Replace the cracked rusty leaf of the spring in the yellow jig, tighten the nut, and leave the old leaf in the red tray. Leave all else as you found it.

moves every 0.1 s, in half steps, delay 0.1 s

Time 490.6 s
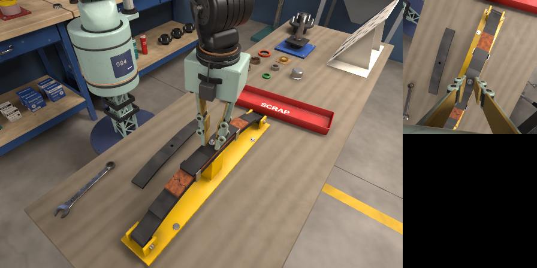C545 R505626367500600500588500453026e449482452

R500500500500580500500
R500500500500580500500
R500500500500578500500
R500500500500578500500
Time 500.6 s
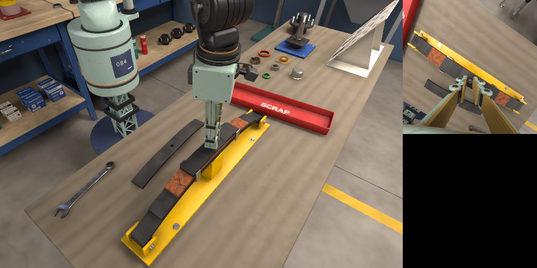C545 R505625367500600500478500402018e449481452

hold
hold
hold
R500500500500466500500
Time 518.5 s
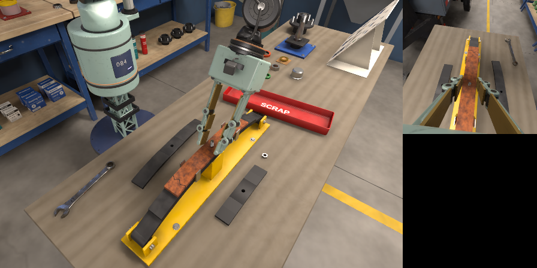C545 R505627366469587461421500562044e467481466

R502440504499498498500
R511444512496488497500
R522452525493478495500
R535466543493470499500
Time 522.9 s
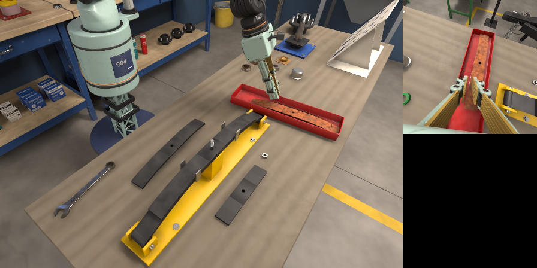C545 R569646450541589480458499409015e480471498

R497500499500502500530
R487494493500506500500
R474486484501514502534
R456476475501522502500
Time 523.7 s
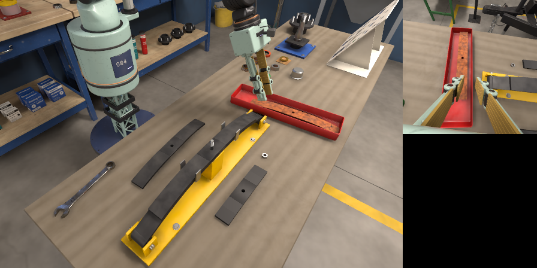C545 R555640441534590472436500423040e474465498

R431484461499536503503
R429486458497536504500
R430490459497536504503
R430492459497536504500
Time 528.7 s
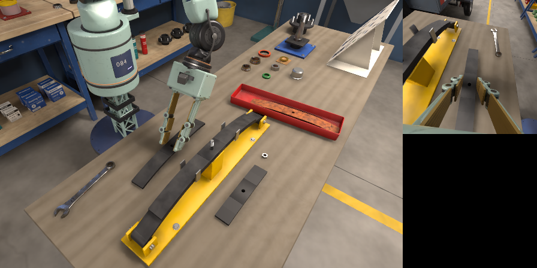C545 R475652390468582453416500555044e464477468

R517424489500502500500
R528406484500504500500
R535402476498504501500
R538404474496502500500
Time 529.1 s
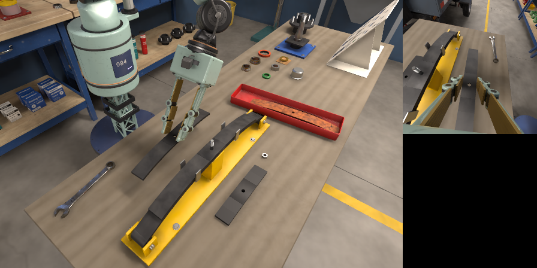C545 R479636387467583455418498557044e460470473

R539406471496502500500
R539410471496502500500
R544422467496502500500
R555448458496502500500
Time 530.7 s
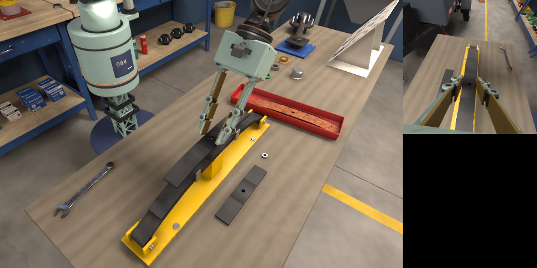C545 R506619367465582455421499561044e468479471

R501496502
R499500503
R498506501
R500512500
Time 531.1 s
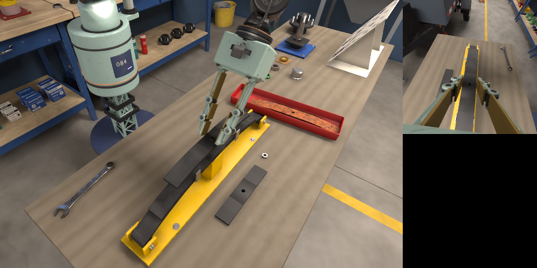C545 R506620367465582455421499561044e468479471

R501520502
R501524502
R501526502
R499526503
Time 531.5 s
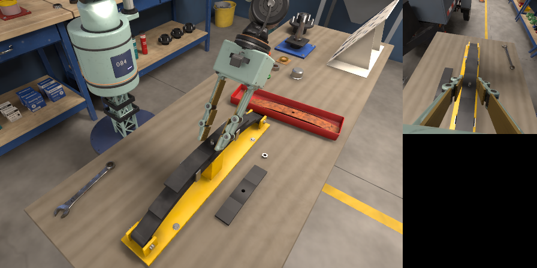C545 R506625367464582455421499561044e470481469

R499514503
R501500502
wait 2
R500502500499500498516
hold
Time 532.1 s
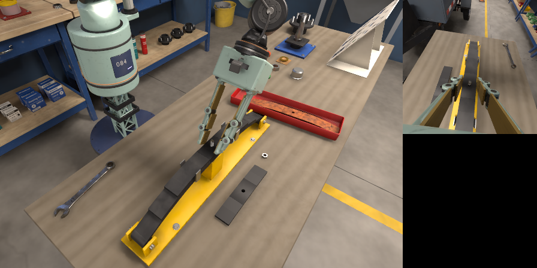C545 R506629367464582455421499561044e471484468

hold
hold
hold
hold
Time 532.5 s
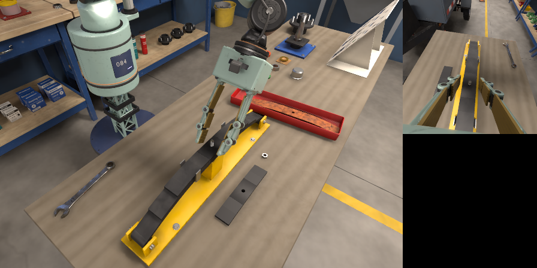C545 R506629367465582455421500561060e471483468

R500484500
R500452500
R506432495
R518434486
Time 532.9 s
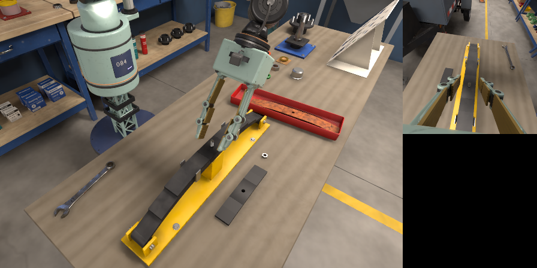C545 R506622367465582454421500561060e470481470

R536456470501502502503
R557478453499502503500
R563512448497500504505
R552544458
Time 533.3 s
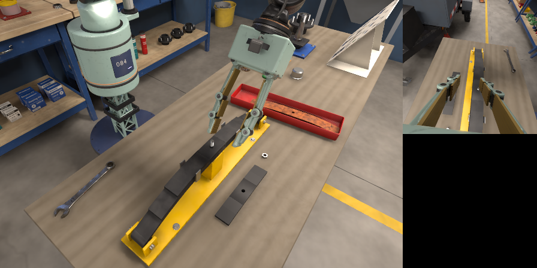C545 R514613361465582455421500562062e471483469

R541572466
R536592468494498501500
R533598472494498501504
R532596475
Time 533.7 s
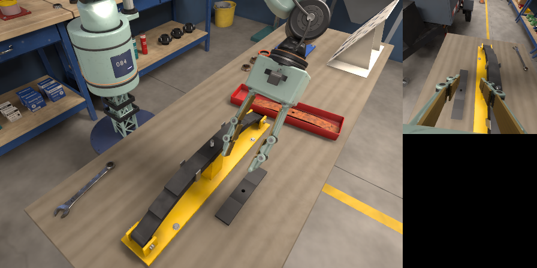C545 R524627353463581455422498562065e481500462

R525584478
R514568488
R505542497
R502518499
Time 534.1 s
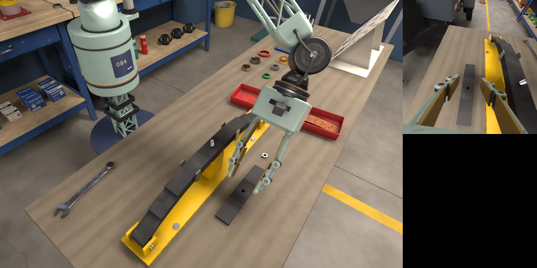C545 R529645349462580454422498562069e487516457

hold
R500500500499498498500
hold
hold
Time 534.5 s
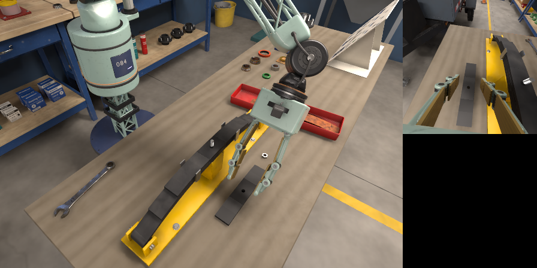C545 R529647349463580453421500561069e487516457

hold
hold
R500518500
R500534500
R500542500
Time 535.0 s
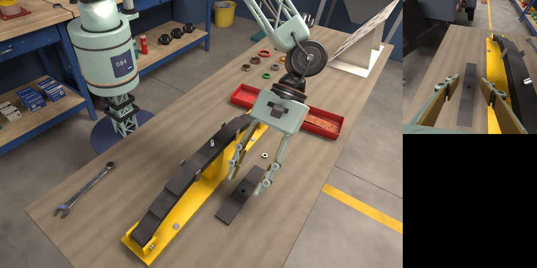C545 R529647349463580453421500561069e487517456

R500534500
R503520501
hold
hold
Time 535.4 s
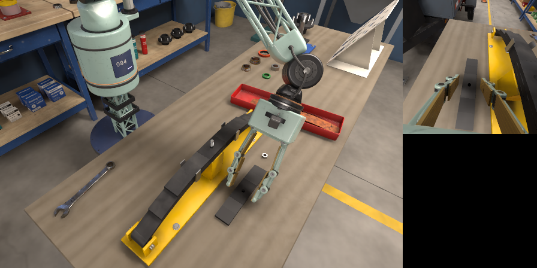C545 R529655349463580453421500561069e489521455

R500500500500500500460
R499500498500500500460
R500500500500500500460
R500500500500500500460
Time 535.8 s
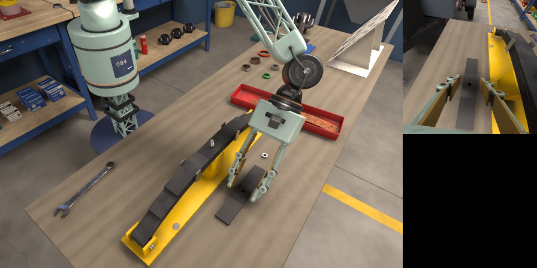C545 R530655349463580453421500561056e489522455

R500500500500500500460
R500500500500500500490
R500500500500500500490
R500500500500500500490
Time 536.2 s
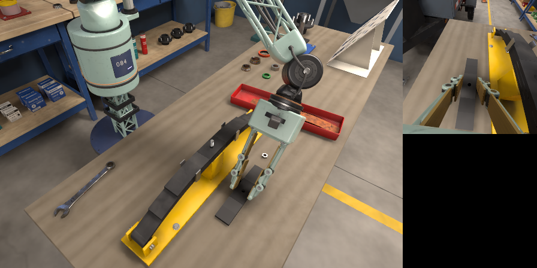C545 R529655349463580453421500561044e489521455

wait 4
R500490500
R500476500
R496448505
R489424510
R482406518
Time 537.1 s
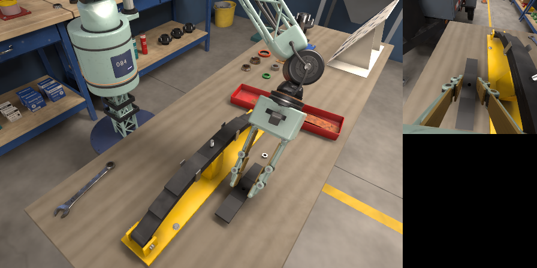C545 R529651349463580453421500561044e488518456

R477402521
R473402523
R472404521
R474408520
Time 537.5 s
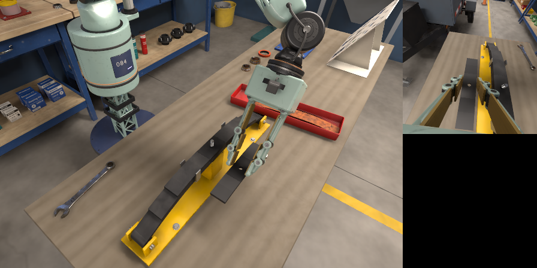C545 R525633352464580452420501561044e481500462

R472414523
R464436530
R452464538
R444496544
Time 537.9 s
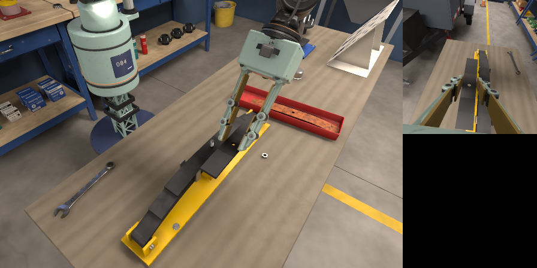C545 R517613358464580452421501561044e474486469

R444518544
R461530529
R482532514
R496520505
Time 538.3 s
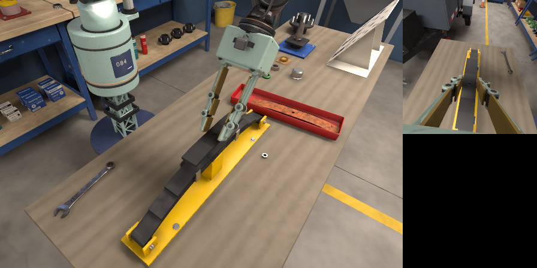C545 R507615366465580451420502560044e468477473

hold
hold
hold
hold
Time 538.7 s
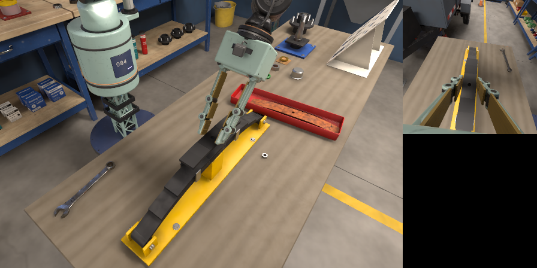C545 R506619367463580453421500562044e469479472

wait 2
R501500502
R499502503
R498508501
R500512500
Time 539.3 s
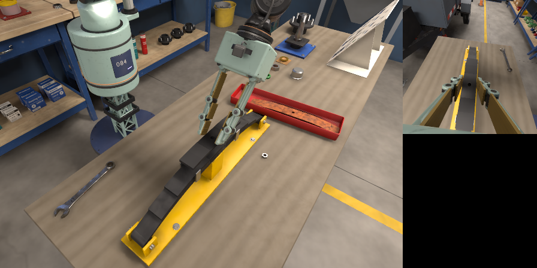C545 R506619367463580453421500561044e469479471

R502518499
R501520502
R501520502
R501518502
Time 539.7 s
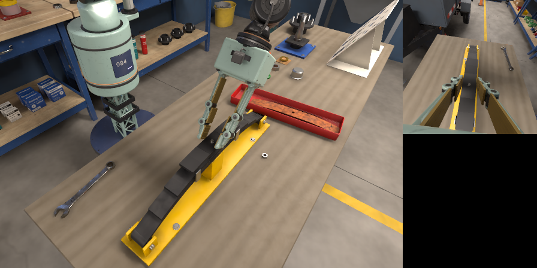C545 R506623367463580453421500562044e471481470

R500510500
hold
hold
R500502500500500500516
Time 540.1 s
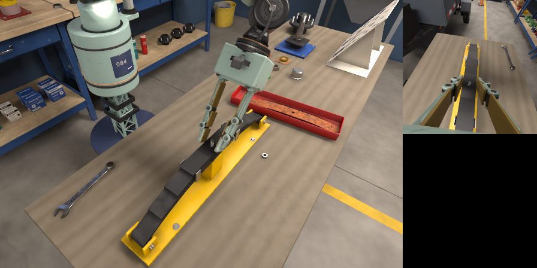C545 R506627367463580453421500561044e472483469

hold
hold
hold
hold
hold
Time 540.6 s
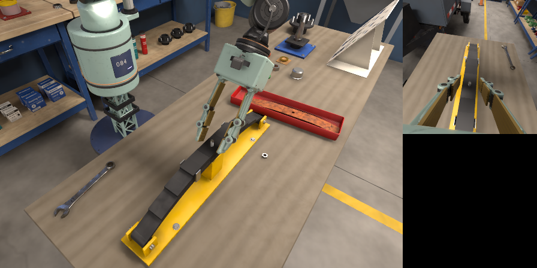C545 R506627367463580453421500561060e472483469

R500486500
R500462500
R509442504503498496497
R527436509506494495500
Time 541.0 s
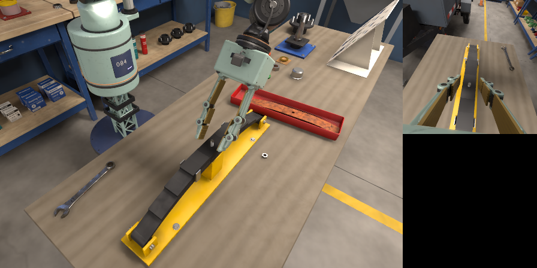C545 R506623367463580453421500561060e471481470

R551440517512492492494
R579456527517490489500
R595480532520488487497
R600512532524488486500
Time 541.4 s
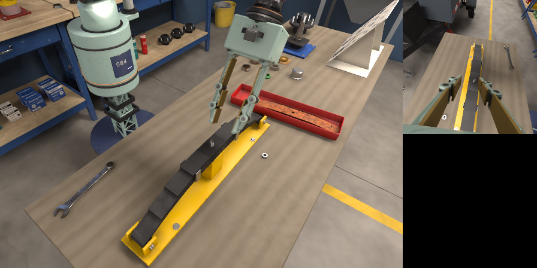C545 R514612370469585456418500557054e468475475

R591546528525488483496
R573576524528486481500
R560594521530486480500
R556602517530488480500
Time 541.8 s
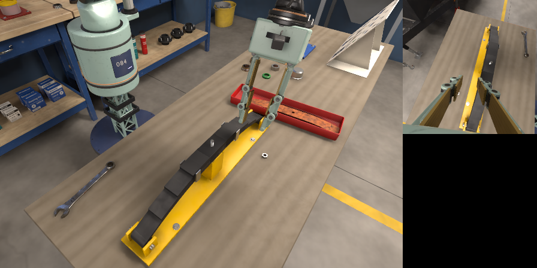C545 R536618378483595472413499549048e473483471

R554600518528488481495
R552598518529488483500
R541586515524490486500
R524572508514494488500
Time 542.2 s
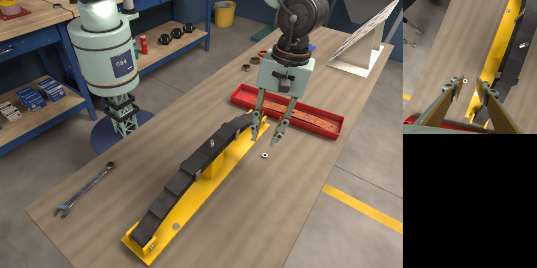C545 R548639382495600492409498541043e478499461

R509544504507498492500
R503518501
R500506500
R498500501
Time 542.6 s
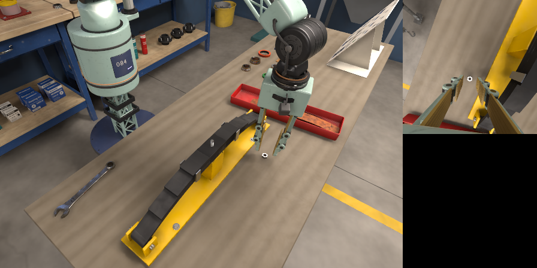C545 R551650383499600500408499538043e480506456

hold
hold
hold
hold
R500516500
